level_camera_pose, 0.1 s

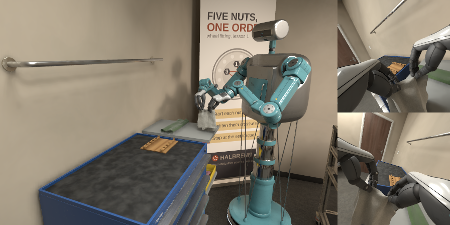R 213 327 1400, 12 88 -46, -73 -24 -64, 0, tips 15 46 123, 23 53 125, 4 53 124. L 260 326 1348, -44 88 17, 73 24 64, 0, tips 17 -41 123, 21 -55 125, 4 -54 125. Base. Camera 1439, 0 24 97, 100 1 0
R553582600512588454427476436000t500500500i500500500m500500500 L565582587456588517573524564000t500500500i500500500m500500500 B500500500

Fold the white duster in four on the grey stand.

R557582599508588454421478443000t502511495i498491496m500497499 L567582584458588522579523557000t500491497i499509497m500504498
